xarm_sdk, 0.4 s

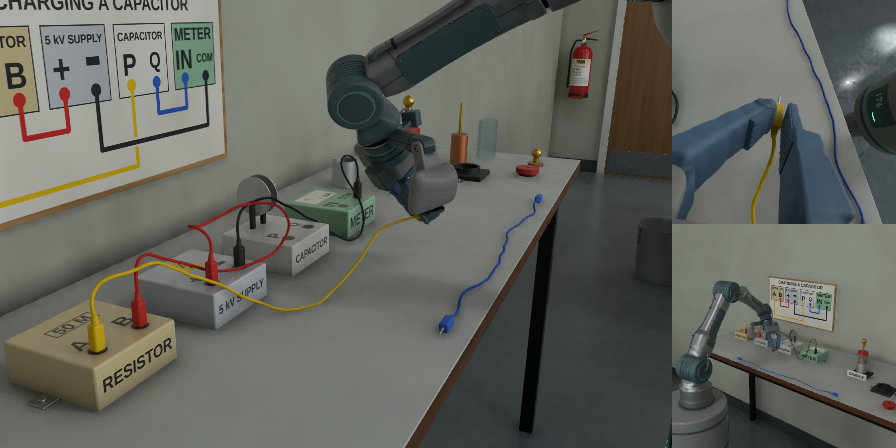R 537 129 942, -6 -62 -78, -98 17 -5, 10. Base. Camera -41 943 1237, 66 -69 -31, -72 -69 1
arm.set_servo_cartesian([537.2, 128.6, 941.9, -176.1, -38.7, -102.1])
arm.set_gripper_position(98)
base.move(0.0, 0.0, 0.0)

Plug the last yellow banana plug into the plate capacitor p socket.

arm.set_servo_cartesian([562.0, 157.8, 965.5, -171.8, -23.6, -113.0])
arm.set_gripper_position(0)
base.move(-0.1, -0.1, 0.0)
